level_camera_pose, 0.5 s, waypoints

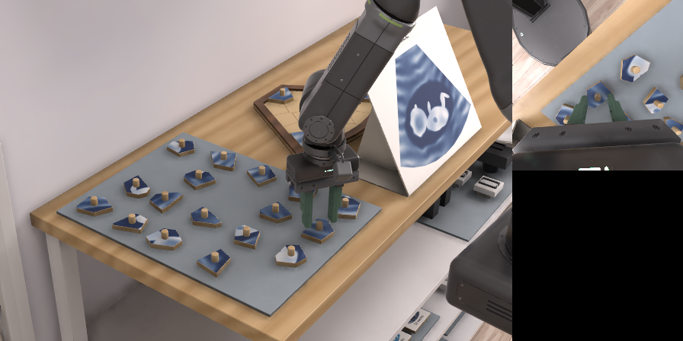R 114 833 1174, 0 100 0, -94 0 -34, 37. Base. Camera 874, 0 53 85, 100 -1 0
R528708543500600500406500466037 B500500500

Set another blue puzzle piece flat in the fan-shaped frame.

R529711544500600500406500466000
